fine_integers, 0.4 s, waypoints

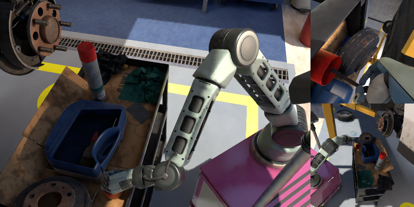R 407 639 908, 88 25 -40, -26 97 4, 0, tips 15 29 91, 16 45 92, 5 38 54, -8 35 48, -18 35 44. Camera 20 681 1705, 54 -32 -78, -52 -85 -1
40714,63870,90844,-2328,19797,2036,0,1538,2928,9069,1578,4533,9232,536,3770,5416,-800,3529,4827,-1823,3494,4372

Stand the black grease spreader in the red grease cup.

41741,64200,88092,-2306,19725,2063,0,1605,3423,8850,1694,4042,8968,536,3773,5409,-810,3451,4903,-1800,3503,4374
